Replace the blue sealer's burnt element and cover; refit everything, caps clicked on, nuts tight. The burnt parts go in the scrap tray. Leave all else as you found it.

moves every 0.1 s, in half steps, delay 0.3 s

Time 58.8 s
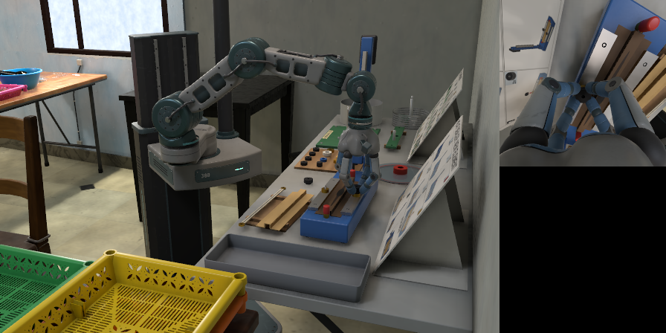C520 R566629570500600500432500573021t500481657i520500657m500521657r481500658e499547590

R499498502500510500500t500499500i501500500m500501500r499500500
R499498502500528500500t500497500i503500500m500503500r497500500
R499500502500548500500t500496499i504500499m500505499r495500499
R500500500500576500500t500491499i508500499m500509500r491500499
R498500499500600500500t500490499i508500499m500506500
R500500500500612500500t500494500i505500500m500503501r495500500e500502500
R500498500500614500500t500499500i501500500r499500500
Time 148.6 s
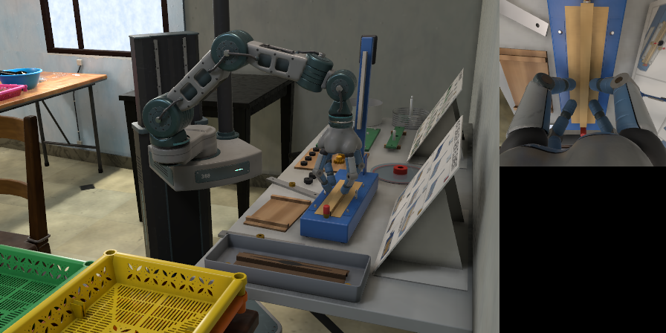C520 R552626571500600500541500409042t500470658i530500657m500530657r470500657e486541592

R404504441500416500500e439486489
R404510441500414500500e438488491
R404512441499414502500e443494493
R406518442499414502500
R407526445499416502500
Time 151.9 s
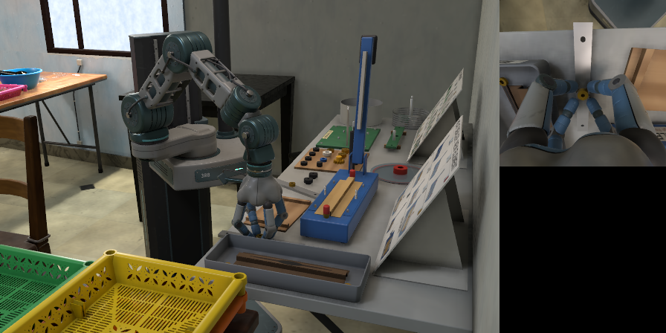C520 R502647540500600500593500537029t500476656i524500656m500524656r476500656e460542583

R516438508500514500500t500506498i490500496m500489495r512500495e490482517
R535436514500528500500t500506497i489500495m500488494r513500494e500486518
R551440524500542500500t500507497i488500495m500486494r514500494
R565450531500552500500t500508496i487500494m500485493r515500493
R571462531500556500500t500509496i485500493m500484492r517500492
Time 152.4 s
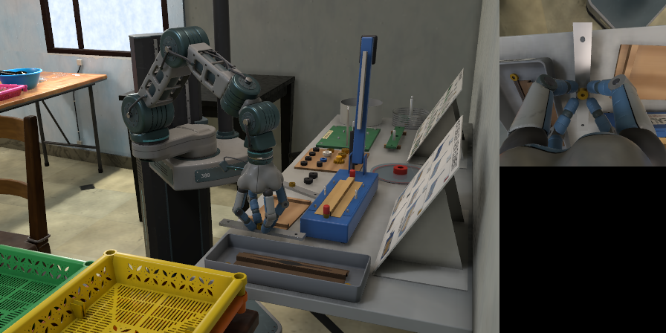C520 R504636541500600500596500529028t500476656i523500656m500523656r476500656e458538586

R573470532500556500500
R577476534500556500500t500510495i483500492m500482491r519500491
R578482537502556501500t500511495i482500491m500481490r520500490
R578486537500556500500t500512494i481500490m500480489r521500489
R578490537500558500500i480500490m500478489r522500489e547516502
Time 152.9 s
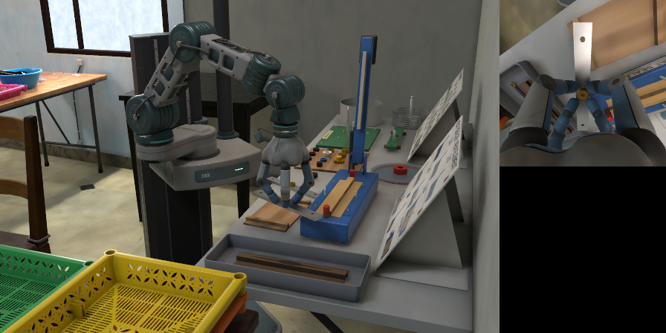C520 R522625549500600499598500481028t500476656i523500656m500523656r476500656e467536589

R578490537501558498500t500513494i479500489m500477488r523500488
R578494537501556498500
R579496535500556500500
R578496537500554500500
R574498535498552499500
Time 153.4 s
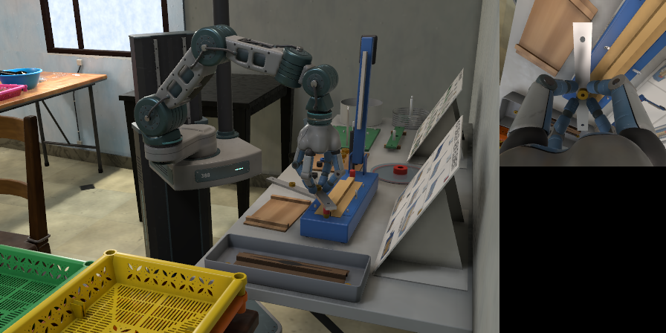C520 R543622559500600500575500434028t500476656i523500656m500523656r476500656e481540589

R565504531498540499500
R554512526501526498500
R536516517501514498500
R518518509
R505512503
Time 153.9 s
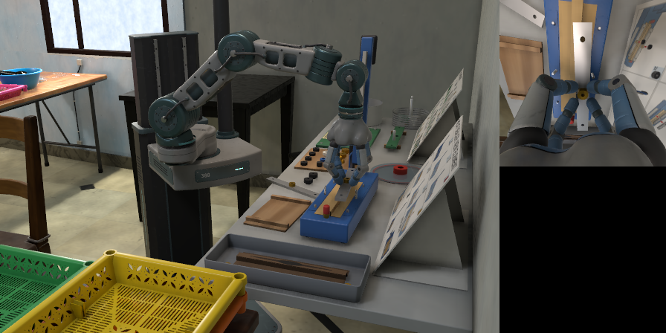C520 R562622568499600500540500408028t500476656i523500656m500523656r476500656e496544590

hold
hold
hold
R500500500e496508500
R501504498
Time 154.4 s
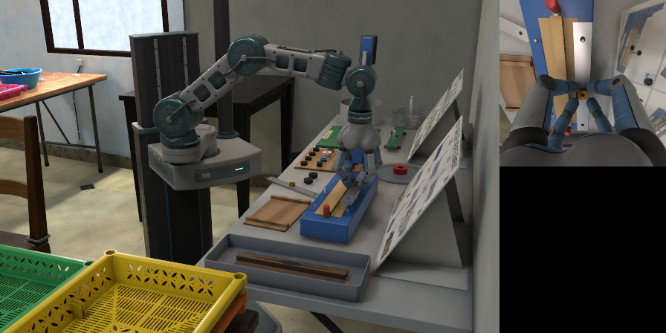C520 R566625570500600500536500407028t500476656i523500656m500523656r476500656e498545590

R498514499
R500526500
R500532500
R500530500
R500518500
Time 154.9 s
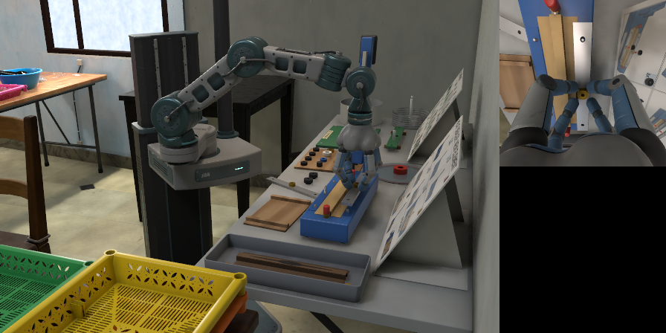C520 R566628570500600500536500407028t500476656i523500656m500523656r476500656e498547590

hold
hold
hold
Rt500509496i485500493m500484492r517500492
Rt500500499i498500499m500497498r503500498
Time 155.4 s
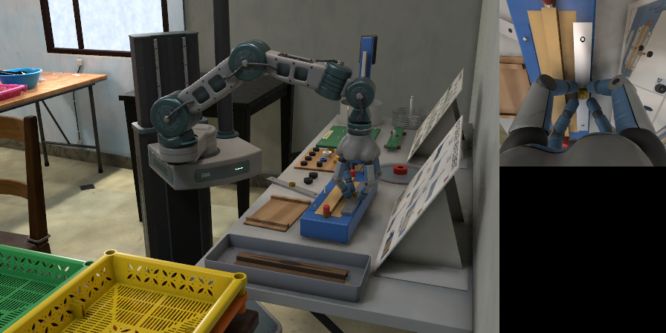C520 R566632570500600500536500407028t500476656i523500656m500523656r476500656e499549590

Rt500493501i507500501m500507501r493500501
Rt500492502i509500502m500509502r492500502
Rt500493502i509500502m500510502r491500502
R498496499i504500501m500505501r496500501
R498480499m500501500
R498464504
R490460517500496500500
R479464536500490500500
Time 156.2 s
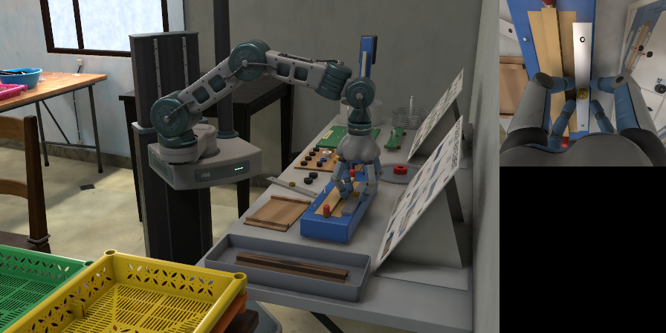C520 R566632570500600500536500407045t500468657i532500657m500532658r468500658e499548590

R461476559500476500500
R451486576500460500500
R445494585500450500500
R443500588500448500500e446476543
R443504588501448503500
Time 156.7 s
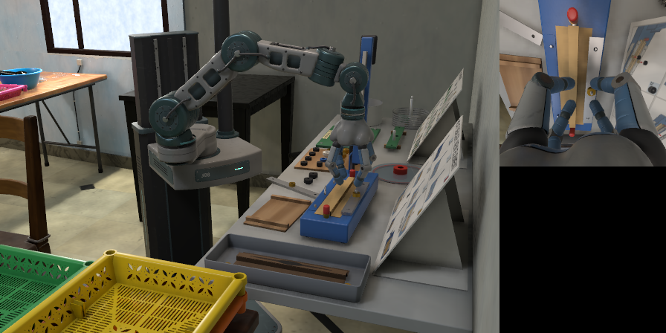C520 R560624579500600500548500412045t500468657i532500657m500532658r468500658e490540597

R445506589501448503500
R446512587502448501500
R444516586502448501500
R445524585501446503500
R449534580501448503500e484480521
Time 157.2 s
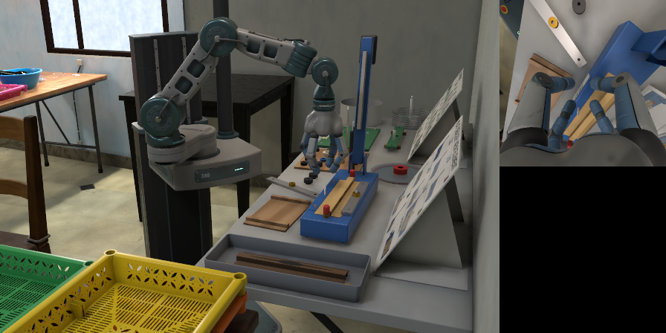C520 R545624603501600499583499444045t500468657i532500657m500532658r468500658e476533608

R457546568502456501500e501482512
R466554555502466501500e513490510
R480550533500478500500t500501500e520500509
R491538515500490500500
R498522504
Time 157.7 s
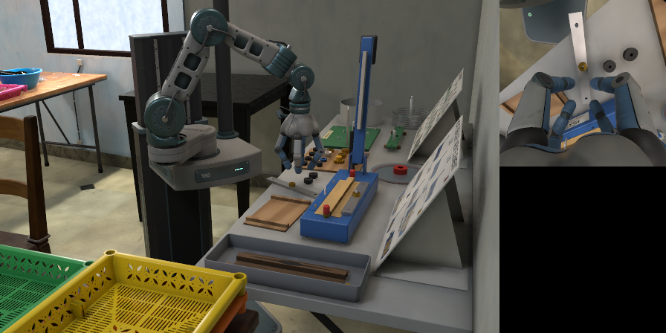C520 R532633623500600500599500486045t500468657i532500657m500532658r468500658e473528613

hold
hold
hold
R496500505t500506500i494500500m500494500r507500500
R492502507500502500500t500512500i488500500m500488500r513500500
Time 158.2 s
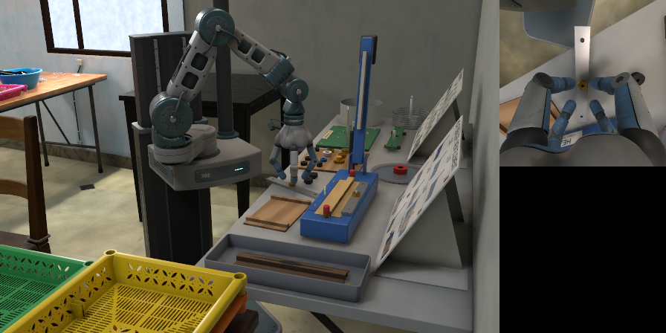C520 R530640626500600500600500493044t500469657i532500657m500532658r468500658e475529614

R493502506t500512500i488500500m500488500r513500500
Rt500505500i494500500m500494500r506500500
Rt500505497i492500496m500491496r509500496
Rt500503500i496500500m500495500r504500500
Rt500506498i492500497m500491497r509500496
Rt500510495i485500492m500485492r516500491
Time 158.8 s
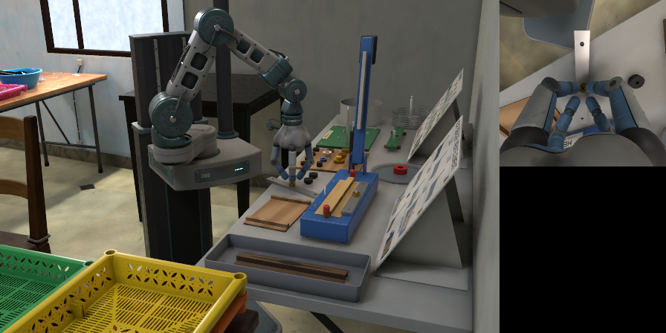C520 R529641627500600500600500493021t500481657i520500657m500520658r480500658e475529615

Rt500500501i500500501m500501501r499500501
Rt500501500i498500499m500497499r503500499
Rt500498501i502500501m500501501r498500501
Rt500497501i504500502m500503502r496500502
R500502500t500501500i498500500m500497499r502500499
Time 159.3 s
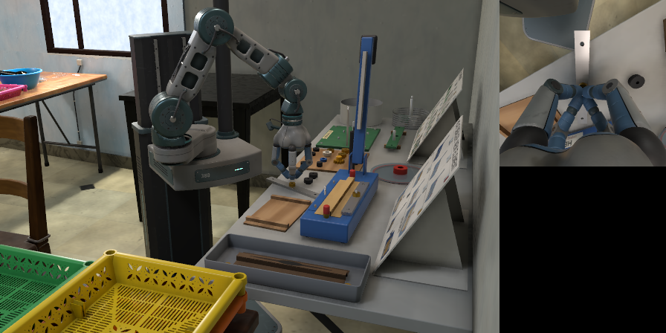C520 R529641627500600500600500493008t500486656i513500655m500513655r488500655e475529615

R499512502t500506497i491500496m500491495r509500495
R499522502t500508496i488500494m500488493r512500494
R502520501t500497502i504500502m500504502r495500503
R500512500i505500503m500505503
hold
R500502500
R503502495
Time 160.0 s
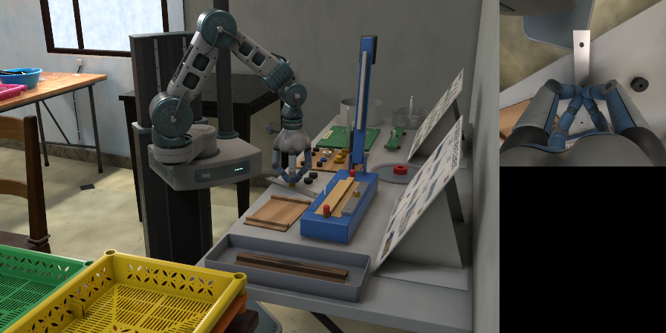C520 R529644628500600500600500493008t500486656i513500655m500513656r488500656e477530615

R505500489m500502500
R504500491i501500500m500501500
hold
R500496500
R500492500
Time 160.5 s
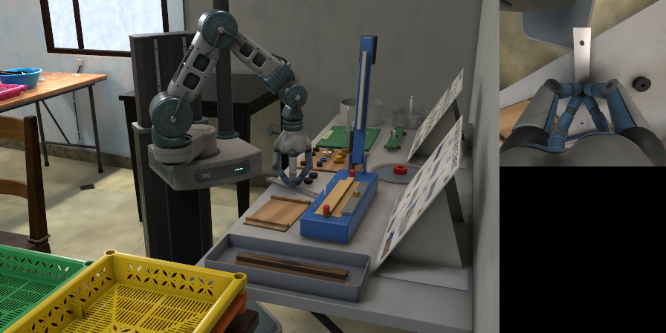C520 R529645626500600500600500493013t500484657i516500657m500516657r484500658e477531615

R500486500
R500482500
R500486500
hold
hold
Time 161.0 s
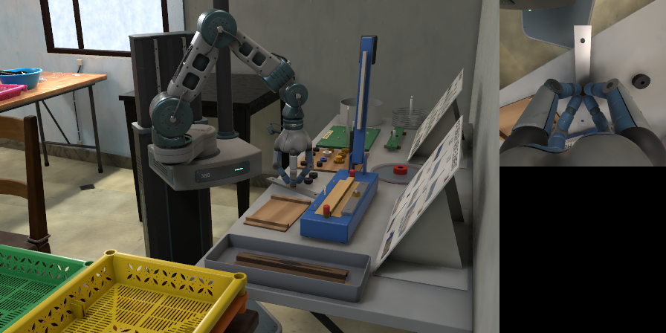C520 R529643626500600500600500493013t500484657i516500657m500516657r484500658e476530614

hold
R500496500t500488500i512500500m500512500r488500500
R500492500t500485500i514500500m500514500r486500500
Rt500488500
hold
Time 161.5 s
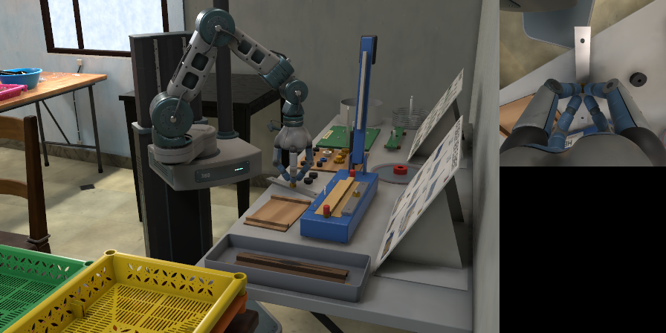C520 R529641626500600500600500493018t500482658i518500657m500518657r482500658e475529614

Rr497500500
hold
hold
R501514498
R501528498
R500536500
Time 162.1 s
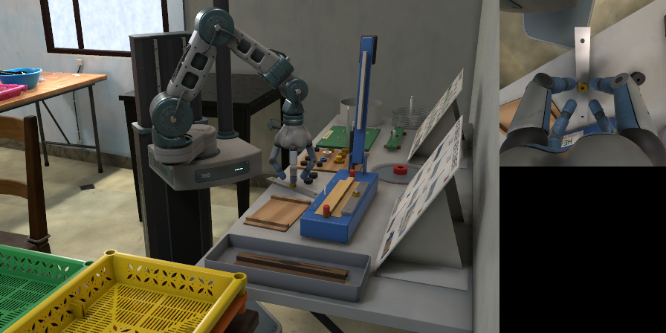C520 R529640626500600500600500493042t500470658i530500657m500530657r470500658e475529614

R500532500
R500520500
hold
hold
Ri495500500m500495500r506500500
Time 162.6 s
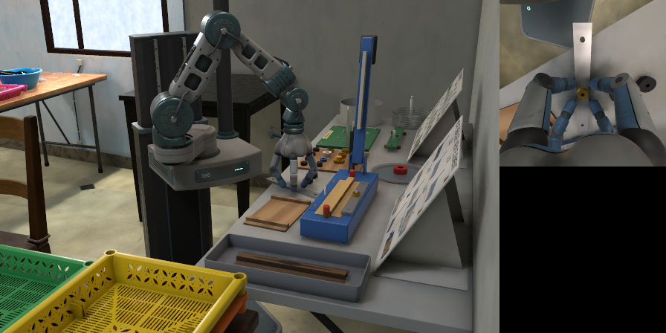C520 R530648626500600500600500493042t500470658i530500657m500530657r469500658e479532615

hold
Ri495500500m500495500r501500500
Rt500506498i493500497m500493497r509500496
hold
hold
Rt500503499
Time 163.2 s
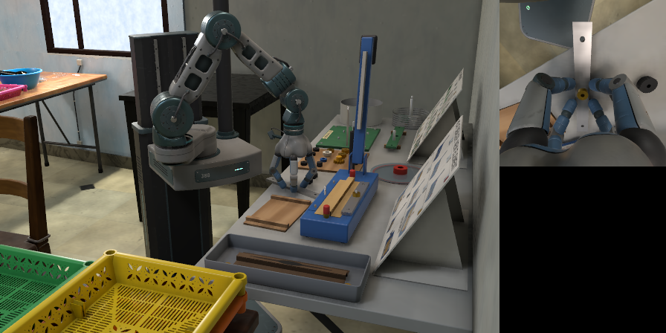C520 R530648626500600500600500493038t500470657i527500658m500527658r471500658e479532615

Rt500503499i495500498m500495498
Rt500504499i494500498m500494498r507500498
Ri494500498m500494498r508500498
Rt500504499i493500498m500493498r509500497
Rt500504498i492500497m500492497r510500496
Rt500505498i491500496m500491496r511500495
Rt500506498i490500496m500490496r512500495
Rt500506497i488500495m500488495r513500494
Rt500507497i487500494m500487494r514500493
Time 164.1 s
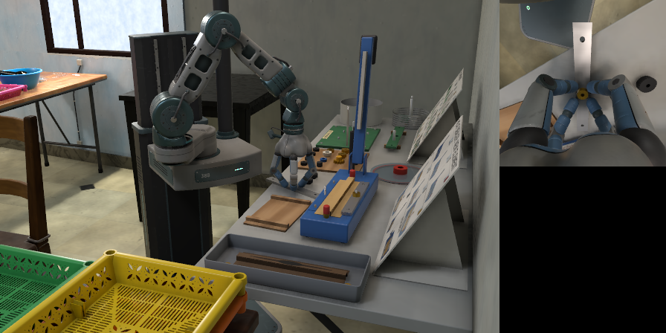C520 R530647626500600500600500492029t500476656i523500656m500523656r476500656e479531615

Rt500508497i486500494m500486494r516500493
R498496499t500509496i485500493m500485493r517500492
R498486499i484500492m500484492r518500491
R500478500t500510495i483500491m500483491r519500491
R502476501t500511495i482500490m500481490r520500490
R502484501t500512495i481500490m500480490r521500490
Rt500513494i479500489m500479489r522500488
hold
Ri478500488m500478488r524500487
